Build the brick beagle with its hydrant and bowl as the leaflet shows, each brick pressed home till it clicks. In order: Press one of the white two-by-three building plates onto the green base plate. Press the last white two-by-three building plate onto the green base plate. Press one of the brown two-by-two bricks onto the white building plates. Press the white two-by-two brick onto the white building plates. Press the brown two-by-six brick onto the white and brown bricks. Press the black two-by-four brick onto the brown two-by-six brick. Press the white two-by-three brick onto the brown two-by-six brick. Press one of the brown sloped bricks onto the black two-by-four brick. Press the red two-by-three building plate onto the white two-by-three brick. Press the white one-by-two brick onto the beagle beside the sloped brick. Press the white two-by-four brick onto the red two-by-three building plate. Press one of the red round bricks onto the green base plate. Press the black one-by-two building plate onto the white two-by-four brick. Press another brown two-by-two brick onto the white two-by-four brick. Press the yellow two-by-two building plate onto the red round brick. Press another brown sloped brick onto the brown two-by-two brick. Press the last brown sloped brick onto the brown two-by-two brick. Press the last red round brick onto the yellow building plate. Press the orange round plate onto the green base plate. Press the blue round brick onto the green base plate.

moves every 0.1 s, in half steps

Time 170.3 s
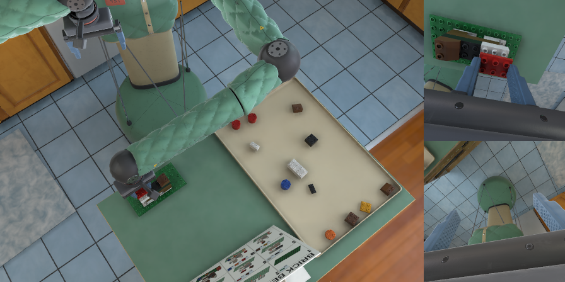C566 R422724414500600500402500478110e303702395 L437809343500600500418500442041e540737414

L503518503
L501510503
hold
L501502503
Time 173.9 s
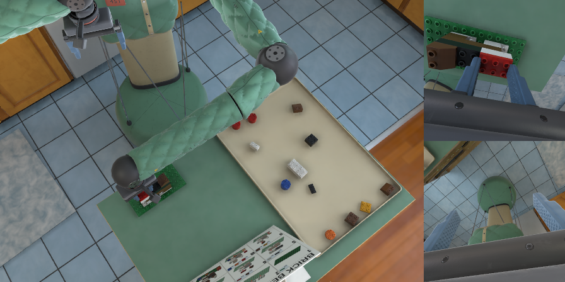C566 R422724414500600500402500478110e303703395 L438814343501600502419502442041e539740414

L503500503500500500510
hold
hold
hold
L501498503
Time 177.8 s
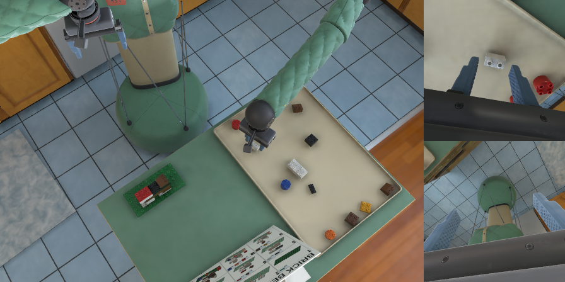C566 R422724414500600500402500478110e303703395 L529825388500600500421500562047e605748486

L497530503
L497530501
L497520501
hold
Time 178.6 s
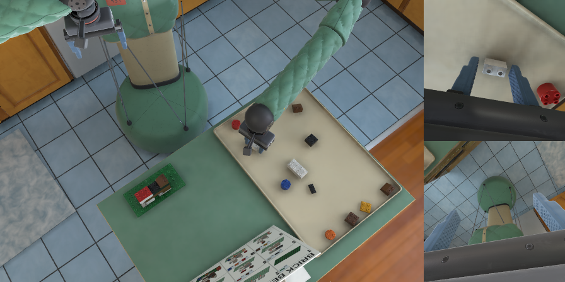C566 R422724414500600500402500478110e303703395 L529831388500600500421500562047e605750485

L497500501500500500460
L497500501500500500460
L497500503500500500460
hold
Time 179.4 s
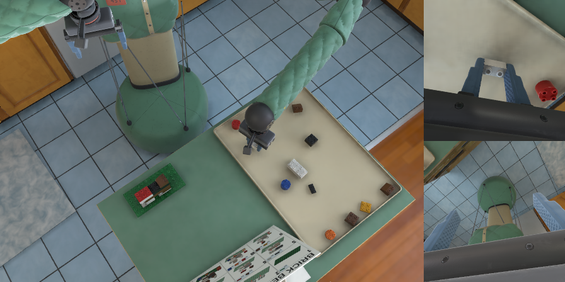C566 R422724414500600500402500478110e303703395 L529827388500600500421500562031e605750486

L470440489500502500500
L445438480500504500500
L422446469500508500500
L408456461500510500500e454478411
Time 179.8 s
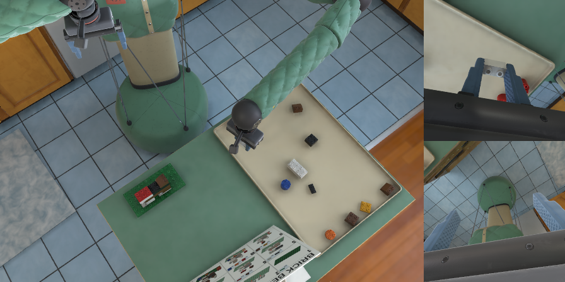C566 R422724414500600500402500478110e302702395 L516815382500600500424500565031e601744477

L403464458500510500500e448480406
L400468459498512499500e442482406
L398470458498514499500e437482406
L399472461500512500500e437484412
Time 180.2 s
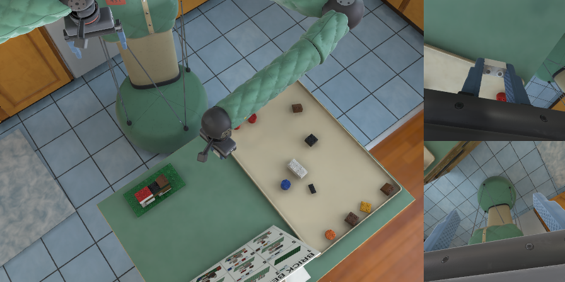C566 R422724414500600500402500478110e303702395 L495808373500600500430500572031e590739458

L398470458499512502500e428488411
L400472459499512502500e428488417
L400472459500512500500e424488420
L400474459498512499500e421490423
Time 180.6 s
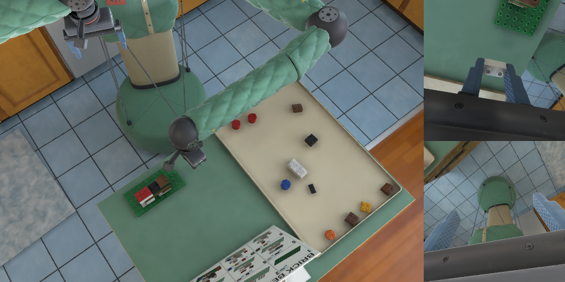C566 R422724414500600500402500478110e303702395 L473802363500600500437500578031e575736441

L404480461498510499500e422492430
L409488463499508502500e422498434
L432508471499506502500
L452524480
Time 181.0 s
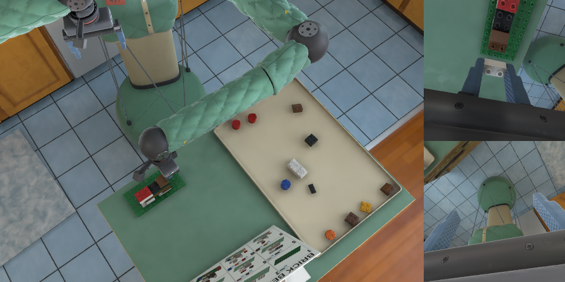C566 R422724414500600500402500478110e303702395 L456801355500600500441500581031e560735428

L475532491
L494528499
L501522503
L501512503
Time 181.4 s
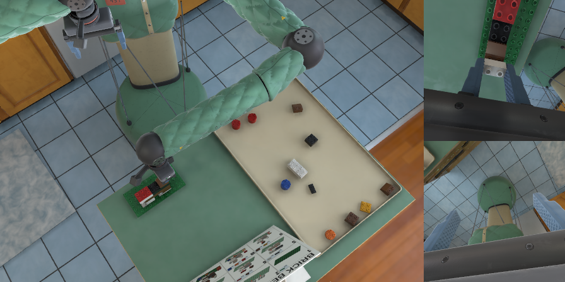C566 R422724414500600500402500478110e303702395 L454807354500600500441500581031e558738425

L501504503
L501502503
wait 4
L501500503
L503500503
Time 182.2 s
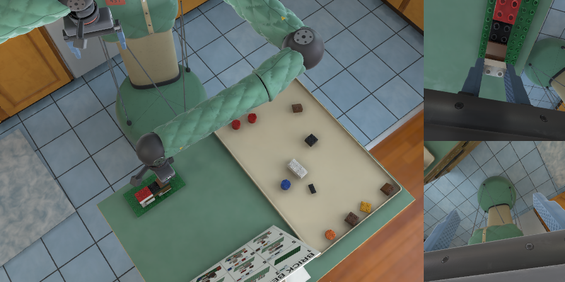C566 R422724414500600500402500478110e303702395 L454807354500600500441500581031e558738425

hold
hold
hold
L498502499
L495504498500502500500
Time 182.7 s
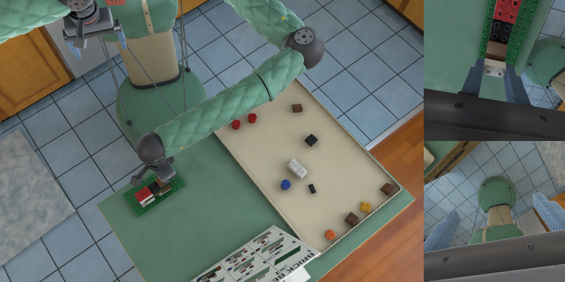C566 R422724414500600500402500478110e303702395 L454807354500600500441500581031e558739425

L496506500
L499506502
L501506503
L501506503
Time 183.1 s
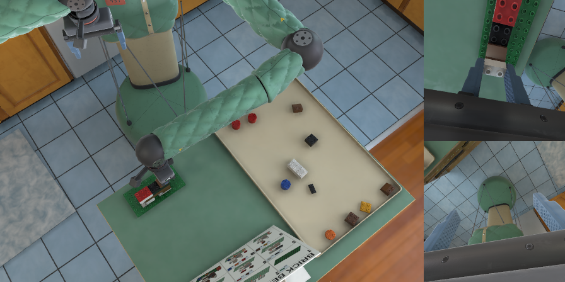C566 R422724414500600500402500478110e303702395 L453808354500600500442500582031e557739425

hold
L501504503
L501504503
hold
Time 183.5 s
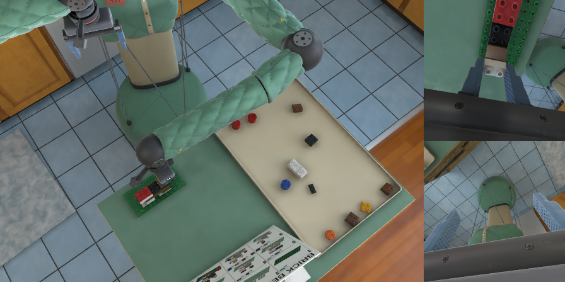C566 R422724414500600500402500478110e303702395 L453809354500600500442500582031e557740425

hold
L499506502
L499510502
L501512503
L501510503
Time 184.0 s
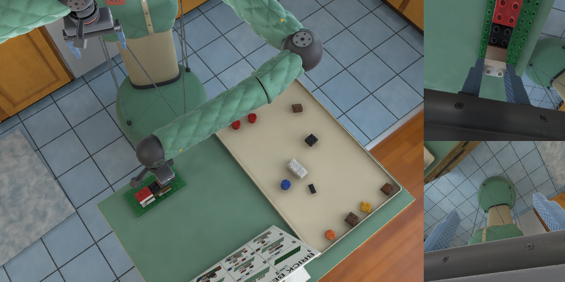C566 R422724414500600500402500478110e303702395 L453810354500600500442500582031e557740424

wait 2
L501504503
L501502503e496496498
L501500503e496496498
hold
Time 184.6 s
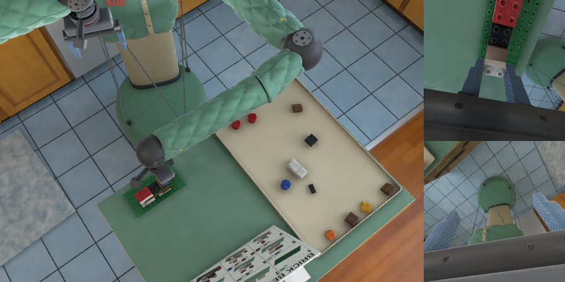C566 R422725414500600500402500478110e303703395 L453810354500600500442500582031e557739425

hold
hold
L499500502500500500510
hold
hold
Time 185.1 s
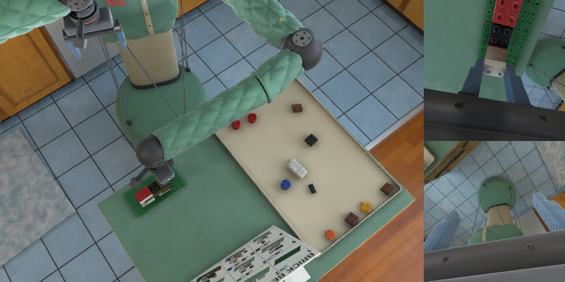C566 R422724414500600500402500478110e303703395 L453810354500600500442500582034e557739424

hold
L503498503
L507478503
L515460505500498500500
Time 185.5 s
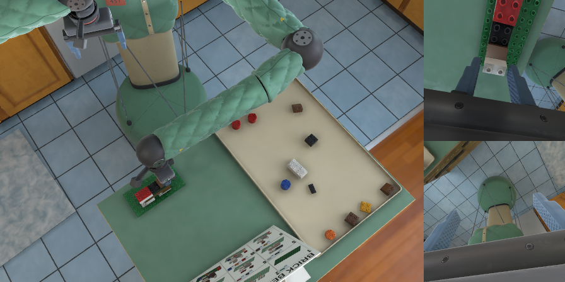C566 R422724414500600500402500478110e303703395 L454808354500600500442500581041e558738425

L542462508498490499500
L574480511500478500500e549494537
L599496514500466500500e563498550
L608508514500458500506e562506552
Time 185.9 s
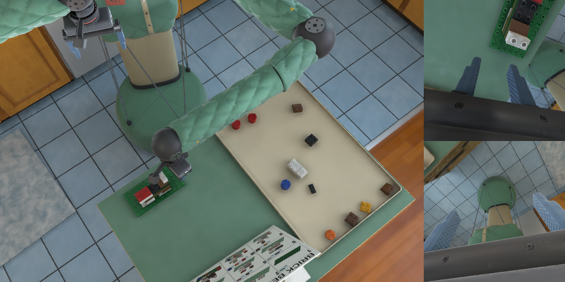C566 R422724414500600500402500478110e303702395 L468802356500600499430500572041e568735433

L607516515500452500500e562510557
L612520515500448500500e560514558
L610520514500446500500e557518559
L610518514500444500500e550514555
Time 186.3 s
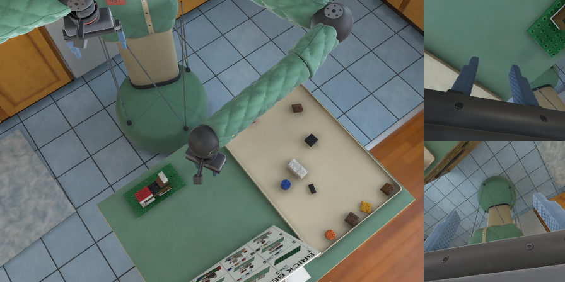C566 R422724414500600500402500478110e303702395 L492806359500600499409500540047e582738447

L607520515500444500500e547514556
L607520515500444500500e542512554
L605520515501444498500e538512552
L607520515501444498500e537514554
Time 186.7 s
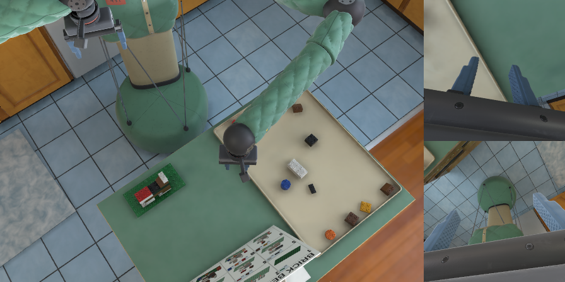C566 R422724414500600500402500478110e303703395 L515810362500600499400500499047e592740461

L609518516500444500500e533512552
L607518515500446500500e529512548
L605520515500448500500e527514547
L605522515500452500500e521514540
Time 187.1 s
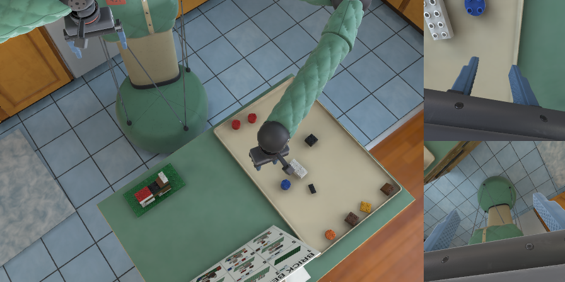C566 R422724414500600500402500478110e303702395 L536814365500600500407500464047e600742475

L602522513501456498500e518512537
L591524513501462498500e515514531
L572526511500476500500e509512519
L555530509500486500500
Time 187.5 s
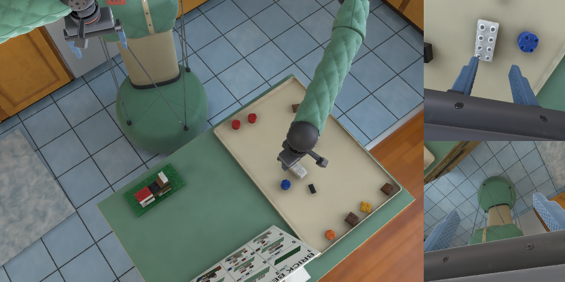C566 R422724414500600500402500478110e303703395 L559820368500600500423500436047e604745484

L529528504
L510524502
L499514502
hold
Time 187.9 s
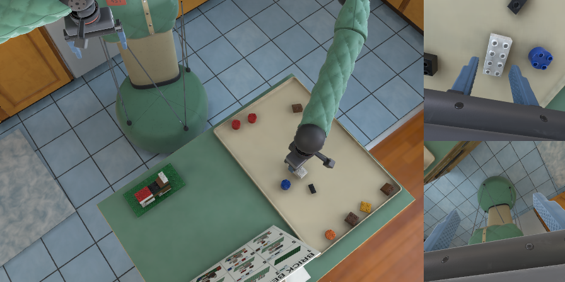C566 R422724414500600500402500478110e303703395 L563825368500600500425500434047e605747485

hold
hold
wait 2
L496500500
hold
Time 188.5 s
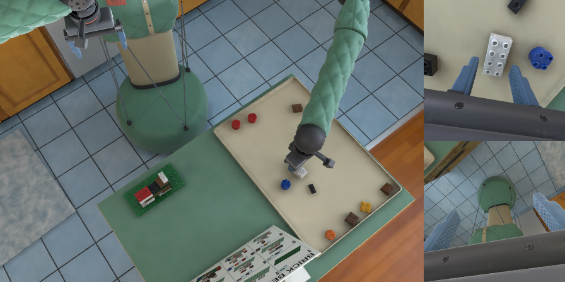C566 R422724414500600500402500478110e303703395 L563825368500600500425500434047e605747485

hold
hold
L497516503
L497530503
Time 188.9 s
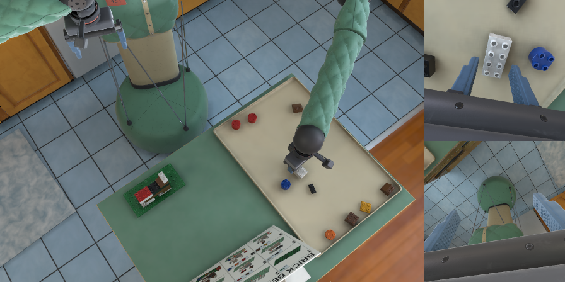C566 R422724414500600500402500478110e303703395 L562827368500600500425500434047e605747485

L497530501
L497518501
L497508501
hold
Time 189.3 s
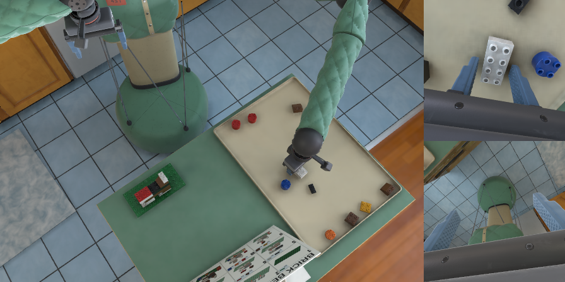C566 R422724414500600500402500478110e303703395 L562831368500600500425500434047e604749484

hold
hold
L499500502498500499460
L499500502498500499460
L497500503500500500460
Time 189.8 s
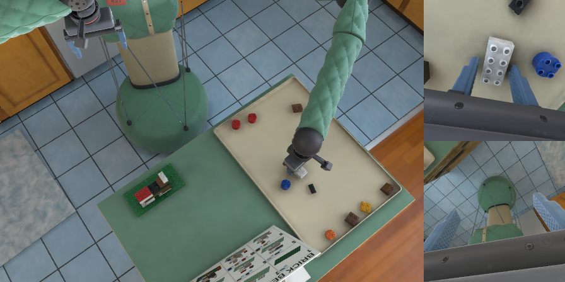C566 R422724414500600500402500478110e303703395 L562831368500600500425500434034e605749485

L497500501500500500460
L497500501500500500490
L497500501500500500490
L497486503500500500490
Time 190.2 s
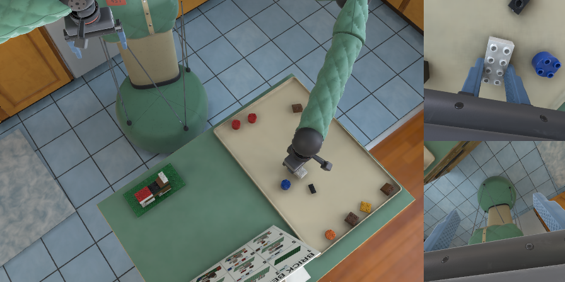C566 R422724414500600500402500478110e303703395 L562831368500600500425500434031e605749485

L495464502
L481446498500504500500e492476483
L459438494501512498500
L433438487501522498500
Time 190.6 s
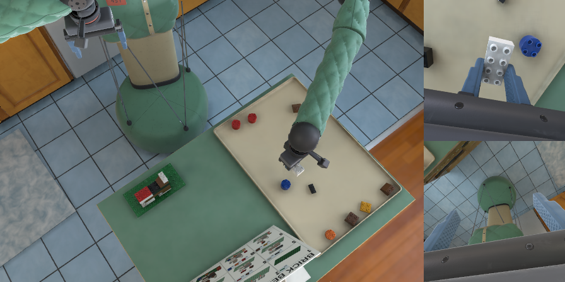C566 R422724414500600500402500478110e303703395 L557819367500600500421500439031e604745484

L411448484500530500500
L398460483500536500500e471486439
L392464482500540500500e465484432
L395470481500542500500e461484430
